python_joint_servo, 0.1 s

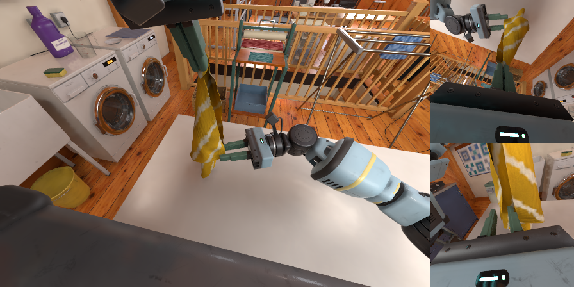R joints 84 32 -70 97 137 -49 105, 438 47 972, -28 95 -16, 96 28 -1, 24. L joints 143 33 -71 113 101 -99 86, 427 95 1218, 41 -14 -90, 0 99 -16, 2. Torso joints 414. Base. Head 12 50. Camera 185 16 1316, 63 13 -77, 21 -98 0
right.servo_j([1.458, 0.551, -1.227, 1.697, 2.385, -0.848, 1.833])
right.gripper.move(0.024)
left.servo_j([2.489, 0.575, -1.242, 1.977, 1.771, -1.735, 1.501])
left.gripper.move(0.002)
torso.move(0.414)
base.move(0.000, 0.000, 0.000)
head.move(0.211, 0.873)

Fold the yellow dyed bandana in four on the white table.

right.servo_j([1.457, 0.553, -1.226, 1.697, 2.386, -0.850, 1.832])
right.gripper.move(0.000)
left.gripper.move(0.005)
